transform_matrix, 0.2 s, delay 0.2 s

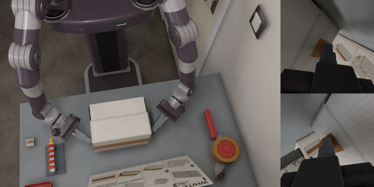R 552 -137 69, 56 72 -41, -58 70 42, 0. L 551 141 67, 58 -74 -34, 64 68 -37, 0. Base. Camera 895 4 1205, -41 9 -91, 18 98 1
right matrix: -0.588 -0.582 0.561 0.552 -0.002 0.695 0.719 -0.137 -0.809 0.422 -0.410 0.069; gripper: 0.000
left matrix: -0.501 0.638 0.584 0.551 0.001 0.676 -0.737 0.141 -0.865 -0.369 -0.340 0.067; gripper: 0.000
base: 0.000 0.000 0.000

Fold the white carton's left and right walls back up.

right matrix: -0.589 -0.582 0.562 0.551 -0.002 0.696 0.718 -0.127 -0.808 0.422 -0.411 0.074
left matrix: -0.502 0.636 0.586 0.550 -0.001 0.677 -0.736 0.126 -0.865 -0.370 -0.339 0.072
